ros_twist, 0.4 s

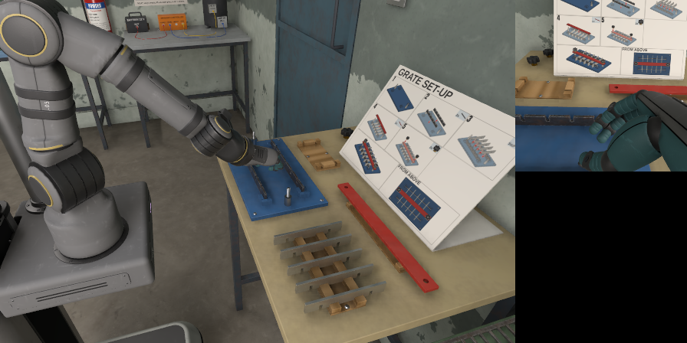R 467 60 959, 18 62 -77, 92 -37 -9, 21, tips 12 22 105, 20 56 105, 5 55 105. Base. Camera 260 -592 1408, 23 79 -57, 96 -28 -1

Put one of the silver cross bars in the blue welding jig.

twist: {linear: {x: 0.016, y: -0.168, z: 0.000}, angular: {x: -0.29, y: 0.11, z: -0.56}}
gripper: {position: 0.021}
thumb: {thumb_x: 0.000, thumb_y: 0.000, thumb_z: 0.000}
index: {index_x: 0.000, index_y: 0.000, index_z: 0.000}
middle: {middle_x: 0.000, middle_y: 0.000, middle_z: 0.000}
cmd_vel: {linear: {x: 0.000, y: 0.000}, angular: {z: 0.000}}
